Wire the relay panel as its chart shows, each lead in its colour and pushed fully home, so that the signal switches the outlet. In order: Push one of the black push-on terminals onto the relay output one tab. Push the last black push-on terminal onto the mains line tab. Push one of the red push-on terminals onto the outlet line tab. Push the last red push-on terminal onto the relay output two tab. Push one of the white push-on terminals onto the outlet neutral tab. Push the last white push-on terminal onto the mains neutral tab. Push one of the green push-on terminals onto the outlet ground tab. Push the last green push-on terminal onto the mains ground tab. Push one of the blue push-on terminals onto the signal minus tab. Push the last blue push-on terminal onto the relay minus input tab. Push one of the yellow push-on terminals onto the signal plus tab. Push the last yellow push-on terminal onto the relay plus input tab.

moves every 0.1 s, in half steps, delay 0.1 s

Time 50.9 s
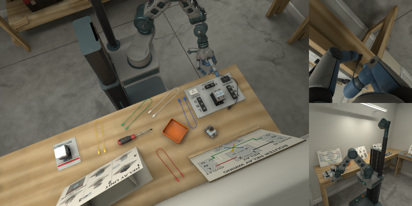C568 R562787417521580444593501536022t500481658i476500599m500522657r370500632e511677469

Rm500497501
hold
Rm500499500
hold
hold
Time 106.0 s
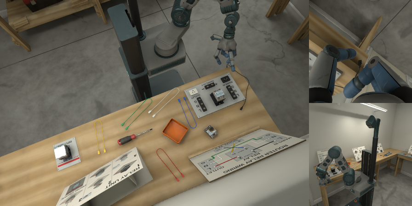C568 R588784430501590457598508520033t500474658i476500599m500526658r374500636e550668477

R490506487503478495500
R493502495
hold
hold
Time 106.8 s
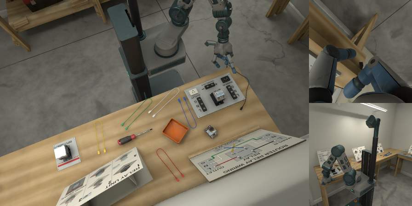C568 R586786428513591461593503537033t500474658i476500599m500526658r374500636e545666475

R491498507
R483496511e476498514
R478494515e469502519
R475494517e469500519
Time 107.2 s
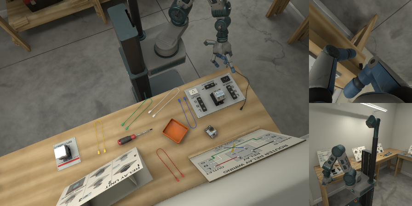C568 R584785429513591461593503537033t500474658i476500599m500526658r374500636e542666476

R477494516e468498515
R483496511e474500513
R488496507e483500508
R494498505
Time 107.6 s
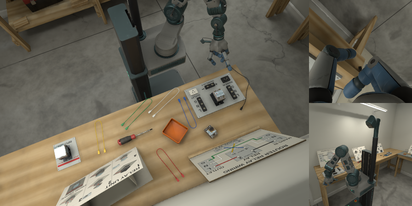C568 R579784433513591461593503537033t500474658i476500599m500526658r374500636e536666480

R498500501
hold
hold
R506500501
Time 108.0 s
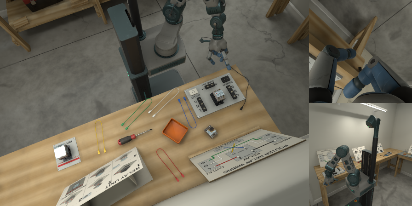C568 R578784433513591461593503537033t500474658i476500599m500526658r374500636e535666480

R512500506
R522500508
R529502510
R533502512
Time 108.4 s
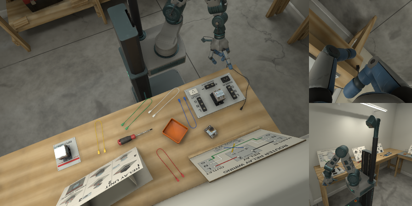C568 R582784434513591461593503537033t500474658i476500599m500526658r374500636e536667481

R531502514
R526500510
R518500506
hold
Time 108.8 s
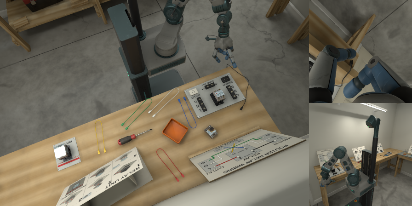C568 R588784437512591461593503537033t500474658i476500599m500526658r374500636e540668481

R501500502
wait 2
Rt500508500m500493500
hold
Rm500493500
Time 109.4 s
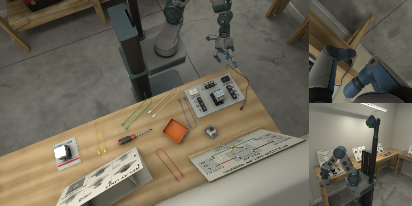C568 R588784437513591461593503537031t500475658i476500599m500525658r374500636e541668481

Rm500496500
hold
hold
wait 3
R502500499496496498500
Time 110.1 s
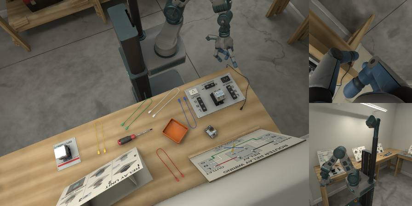C568 R588784437513591461593503537018t500482658i476500599m500518658r374500636e541668481

R500502497491490495500
R498504497481482489500e486506514
R498504494473476486500
R497506492468472485500
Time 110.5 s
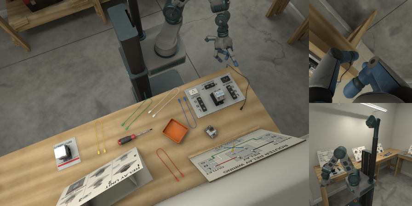C568 R588785436519588456590502543017t500482658i476500599m500518658r374500636e540669483

R498506491465470485500
R498508491460472486500
R497506490459474487500
R498508491457474488500
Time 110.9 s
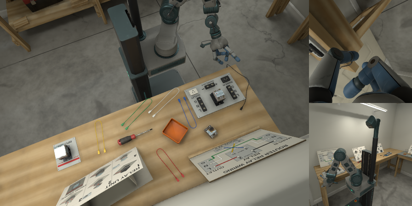C568 R588786434538572442580506560017t500482658i476500599m500518658r374500636e542673486

R500508490456476489500
R501508492456480489500
R501506494458482490500
R499504496468488492500
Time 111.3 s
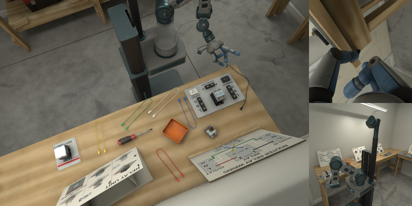C568 R589787432553549431570520569017t500482658i476500599m500518658r374500636e552691492

R500502497478492495500
Re464528503
Re463506499
hold
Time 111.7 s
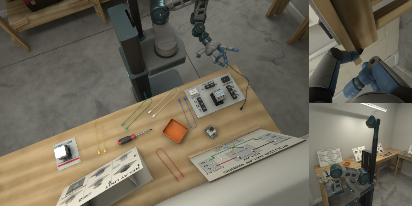C568 R589787431560536429566529570017t500482658i476500599m500518658r374500636e552704495

hold
hold
hold
R500500497
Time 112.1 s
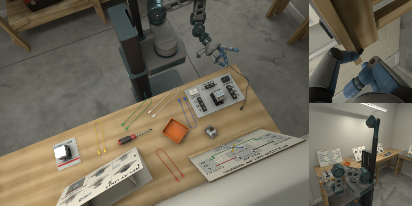C568 R589787431560535428566529569017t500482658i476500599m500518658r374500636e548704495

R505502493
R508504488
R512506483
R513508482
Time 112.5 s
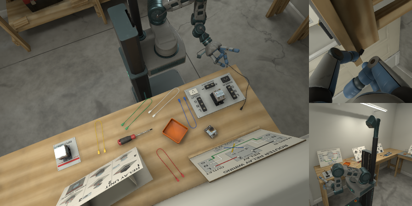C568 R590787430560535428566529569017t500482658i476500599m500518658r374500636e549704494

R512508483
R508504488
R507502492
Rt500498501
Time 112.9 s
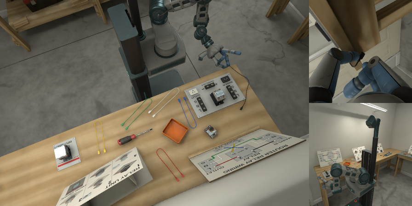C568 R592789427560535428566529569016t500484657i476500599m500518658r374500636e551705491

Rt500495502
Rt500492503
R503500495t500490504
Rt500488504
R502500493499500498500t500487505
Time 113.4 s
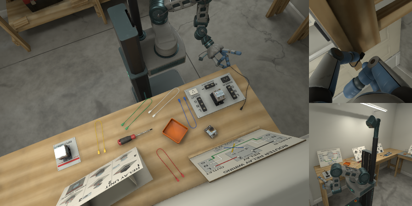C568 R592789427560535428566529569016t500484657i476500599m500518658r374500636e552705491

R504500492500498497500t500486505
R504500489
R504500486500500497500t500487505
R506500485500500497500
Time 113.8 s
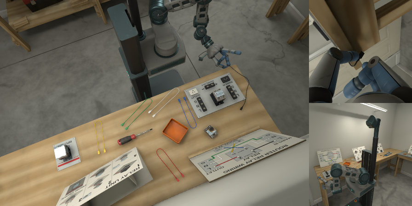C568 R593789427561535429565528570017t500482657i476500599m500518658r374500636e551706491

hold
hold
R504500492t500487506
R502500499
